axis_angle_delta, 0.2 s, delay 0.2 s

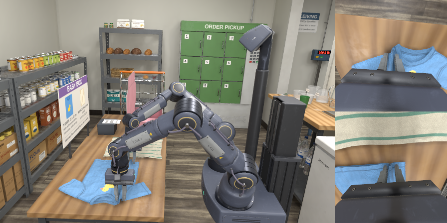R 546 -101 15, 0 0 -100, -100 -4 0, 19. L 535 199 15, 0 0 -100, 100 4 0, 19. Base. Camera 327 1072 666, 3 -95 -30, -100 -4 4

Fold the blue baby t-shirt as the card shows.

right position: 0.0 0.0 -0.2; rotation: -0.68 0.55 -0.49 0.1; gripper: 1.3
left position: 0.1 0.0 -0.1; rotation: -0.09 0.97 -0.22 0.1; gripper: 1.4
base: 0.0 0.0 0.0
